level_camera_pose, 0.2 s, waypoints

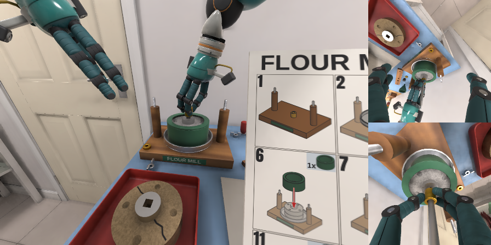R 18 112 352, -26 95 16, -63 -4 -78, 15, tips 0 -17 144, 12 13 146, -12 17 146. L -155 30 260, 35 90 25, -59 0 81, 126, tips 0 82 141, 12 -81 142, -12 -81 142. Base. Head -14 24. Camera 1066, 0 41 91, 100 0 0
R505528338474595516437496422015t500500500i500500500m500500500 L461507315535590525441500581126t500500500i500500500m500500500 B500500500 E500500

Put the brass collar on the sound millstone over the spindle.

R505530338474595516437496422000t500511496i500492497m500491497
